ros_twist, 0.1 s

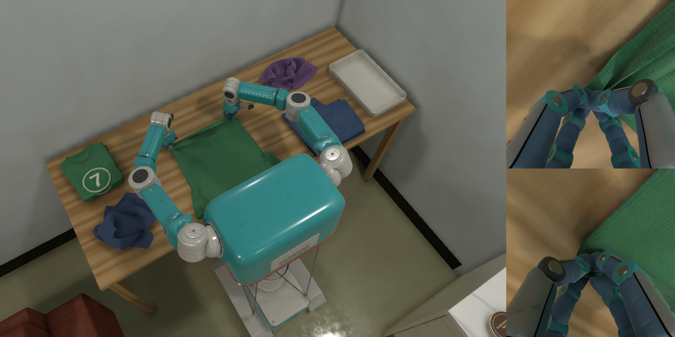R 613 -164 814, 11 0 -99, 0 100 0, 1, tips 0 -5 123, 5 0 124, 0 9 115, -10 0 123. L 615 159 814, 11 0 -99, 1 -100 0, 0, tips 0 5 115, 2 0 121, 0 -6 125, -10 0 124. Base. Camera -385 321 2351, 40 -24 -88, -52 -86 0

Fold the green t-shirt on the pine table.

right_twist: {linear: {x: 0.025, y: 0.001, z: -0.034}, angular: {x: 0.00, y: 0.00, z: 0.00}}
right_gripper: {position: 0.000}
right_thumb: {thumb_x: 0.000, thumb_y: 0.000, thumb_z: 0.000}
right_index: {index_x: 0.000, index_y: 0.000, index_z: 0.000}
right_middle: {middle_x: 0.000, middle_y: 0.000, middle_z: 0.000}
right_ring: {ring_x: 0.000, ring_y: 0.000, ring_z: 0.000}
left_twist: {linear: {x: 0.030, y: 0.008, z: -0.035}, angular: {x: 0.00, y: -0.05, z: 0.00}}
left_gripper: {position: 0.000}
left_thumb: {thumb_x: 0.000, thumb_y: 0.000, thumb_z: 0.000}
left_index: {index_x: 0.000, index_y: 0.000, index_z: 0.000}
left_middle: {middle_x: 0.000, middle_y: 0.000, middle_z: 0.000}
left_ring: {ring_x: 0.000, ring_y: 0.000, ring_z: 0.000}
cmd_vel: {linear: {x: 0.000, y: 0.000}, angular: {z: 0.00}}
